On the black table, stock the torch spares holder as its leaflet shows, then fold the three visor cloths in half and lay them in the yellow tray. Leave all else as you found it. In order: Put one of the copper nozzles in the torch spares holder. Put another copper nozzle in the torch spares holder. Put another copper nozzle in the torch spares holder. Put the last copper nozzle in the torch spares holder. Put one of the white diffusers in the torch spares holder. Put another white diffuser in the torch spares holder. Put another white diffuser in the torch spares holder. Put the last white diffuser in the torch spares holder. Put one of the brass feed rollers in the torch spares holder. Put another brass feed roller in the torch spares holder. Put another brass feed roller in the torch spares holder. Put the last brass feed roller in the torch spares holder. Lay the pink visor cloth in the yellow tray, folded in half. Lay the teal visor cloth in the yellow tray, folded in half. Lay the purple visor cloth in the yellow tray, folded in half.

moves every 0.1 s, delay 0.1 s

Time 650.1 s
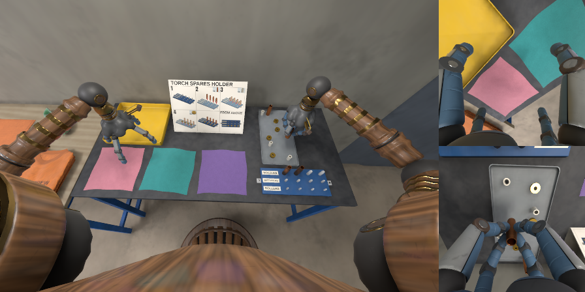C559 R596681376500600501431499572017t500481678i518500679m500518678r481500678e651617286 L394672358500600500600500497196t500610679i610500679m500390679r390500679e341610268

R516500466e512501471
R516499466e512499471
R517499467
R516500467
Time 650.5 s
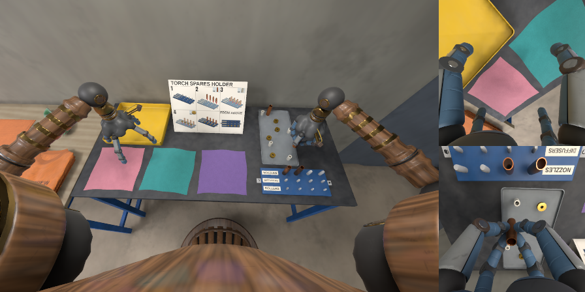C559 R603681361500600501431499573017t500481678i518500679m500518678r481500678e657618271 L394672358500600500600500497196t500610679i610500679m500390679r390500679e341610269

R515499468
R515499469
R515499470
R514499471i478497487
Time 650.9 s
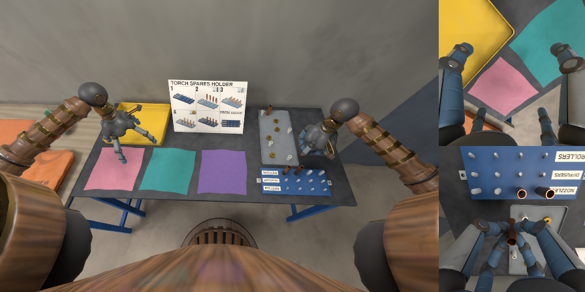C559 R608681350500600501431499572017t500481678i518500679m500518678r481500678e659618260 L394672358500600500600500497196t500610679i610500679m500390679r390500679e341610269

R513500472e505495473
R512501473
R512502475
R510505478
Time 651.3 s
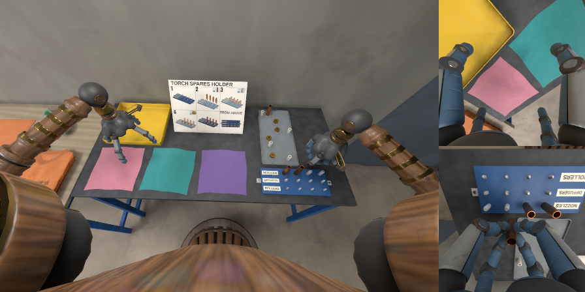C559 R614682338500600501431499572017t500481678i518500679m500518678r481500678e661617246 L394673358500600500600500497196t500610679i610500679m500390679r390500679e341610269

R507511485
R504515491499500500500
R502510496
hold
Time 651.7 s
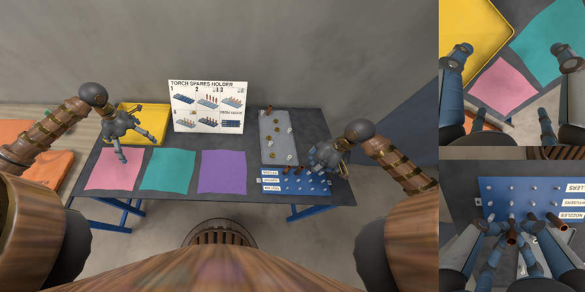C559 R617687332500600500431500572017t500481678i518500679m500518678r481500678e661618238 L394673359500600500600500497196t500610679i610500679m500390679r390500679e341610269

hold
hold
R500500498
R499502498
R499504499
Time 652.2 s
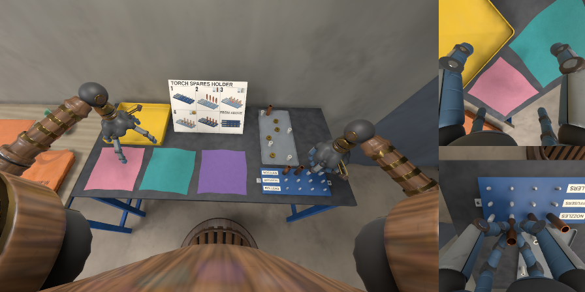C559 R617688332500600500431500572017t500481678i518500679m500518678r481500678e661619237 L394673358500600500600500497196t500610679i610500679m500390679r390500679e341610269

R500506499
R500508499
R500508499
R500508499
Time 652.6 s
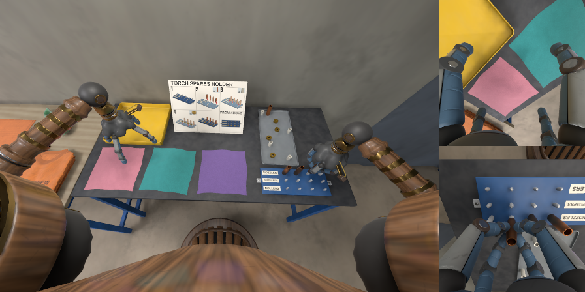C559 R617690332500600500431500573017t500481678i518500679m500518678r481500678e660620237 L394673358500600500600500497196t500610679i610500679m500390679r390500679e341610269

R500509498
R500509499
R500509499
R500508499
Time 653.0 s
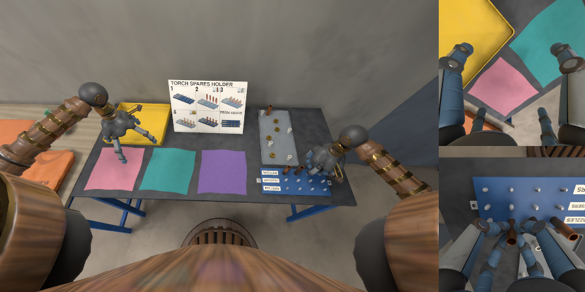C559 R617695332500600500431500573017t500481678i518500679m500518678r481500678e659621237 L394673358500600500600500497196t500610679i610500679m500390679r390500679e341610269

R500506499
hold
R500500499
hold
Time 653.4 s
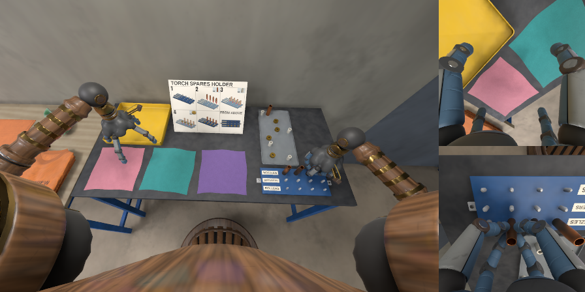C559 R617697332500600500431500572017t500481678i518500679m500518678r481500678e659622237 L394673358500600500600500497196t500610679i610500679m500390679r390500679e341610269

hold
Rt500507496i488498494m500489494r511501494
Rt500501500i499500500m500499500r501500500
Rt500499500i501500500m500501500r499500500
Rt500499500i501500500m500501500r499500500
Rt500498499i502500499m500502499r498500499
Rt500497499i502500499m500502499r498500499
Rt500491500i511500500m500511500r491500500
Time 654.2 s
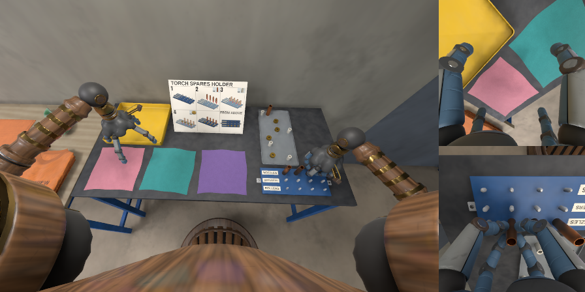C559 R617698332500600500431500573023t500477678i521500679m500520678r478500678e659622237 L394673358500600500600500497196t500610679i610500679m500390679r390500679e341610269

Rt500493501i509500500m500510501
Rm500507501
hold
hold
hold
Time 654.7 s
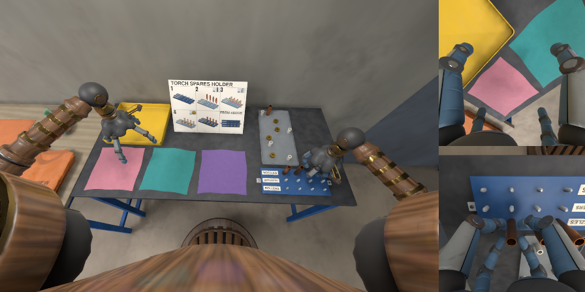C559 R617698332500600500431500573039t500470679i530500679m500529679r470500678e659622237 L394673358500600500600500497196t500610679i610500679m500390679r390500679e341610269

R500491499
R500481499
R500476499
R499476500
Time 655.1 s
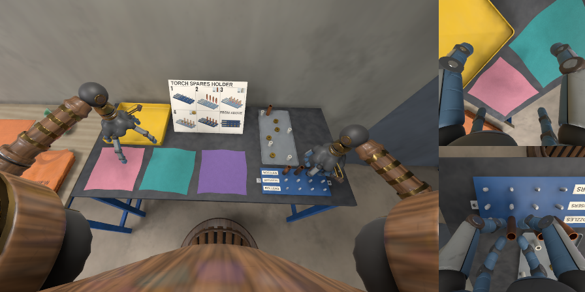C559 R617691332500600500431500573039t500470679i530500679m500529679r470500678e660620237 L394673358500600500600500497196t500610679i610500679m500390679r390500679e341610269

R497479507
R494485516
R492491524
R491496528
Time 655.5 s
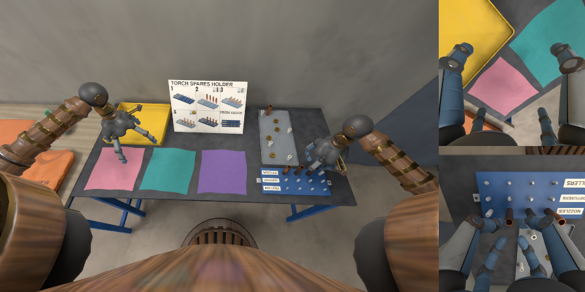C559 R615684337500600500431500573039t500470679i530500679m500529679r470500678e661618242 L394673359500600500600500497196t500610679i610500679m500390679r390500679e341610269

R489498529
R488499529
R489499531e496499536
R489499532e495497537
